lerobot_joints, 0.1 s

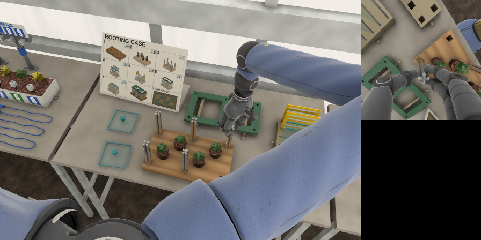R joints 96 47 -119 100 -65 2 3, 747 -343 168, -2 3 -100, -75 66 4, 14, tips 0 -19 176, 15 18 178, -15 16 178. Torso joints 914. Base. Camera 31 -343 1111, 59 17 -79, 27 -96 -1
{"j1.pos": 96.3, "j2.pos": 47.3, "j3.pos": -118.8, "j4.pos": 99.7, "j5.pos": -64.9, "j6.pos": 2.0, "j7.pos": 3.0, "grip.pos": 9, "thumb_x.pos": 0.0, "thumb_y.pos": -19.0, "thumb_z.pos": 176.3, "index_x.pos": 15.2, "index_y.pos": 17.8, "index_z.pos": 178.1, "middle_x.pos": -15.2, "middle_y.pos": 16.3, "middle_z.pos": 178.3, "t1.pos": 914.4, "forward.pos": 0.0, "left.pos": 0.0, "turn_left.pos": 0.0}

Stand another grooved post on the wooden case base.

{"j1.pos": 96.2, "j2.pos": 47.3, "j3.pos": -118.8, "j4.pos": 99.6, "j5.pos": -64.8, "j6.pos": 2.0, "j7.pos": 2.9, "grip.pos": 12, "thumb_x.pos": 0.0, "thumb_y.pos": -22.5, "thumb_z.pos": 176.3, "index_x.pos": 15.2, "index_y.pos": 21.3, "index_z.pos": 178.1, "middle_x.pos": -15.2, "middle_y.pos": 19.8, "middle_z.pos": 178.3, "t1.pos": 914.2, "forward.pos": 0.0, "left.pos": 0.0, "turn_left.pos": 0.0}
